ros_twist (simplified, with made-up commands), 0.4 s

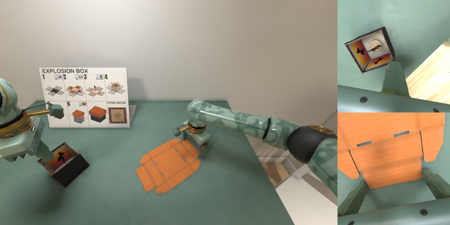R 524 -112 812, 0 0 -100, 84 55 0, 99. L 382 351 974, 0 0 -100, -91 -42 0, 0. Base. Camera 171 -1 1326, 75 -1 -66, -1 -100 0

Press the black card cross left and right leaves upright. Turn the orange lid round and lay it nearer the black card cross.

right_twist: {linear: {x: -0.004, y: 0.000, z: 0.043}, angular: {x: -0.01, y: 0.01, z: -0.01}}
right_gripper: {position: 0.110}
left_twist: {linear: {x: 0.014, y: -0.047, z: -0.008}, angular: {x: 0.00, y: 0.00, z: -0.20}}
left_gripper: {position: 0.000}
cmd_vel: {linear: {x: 0.000, y: 0.000}, angular: {z: 0.000}}
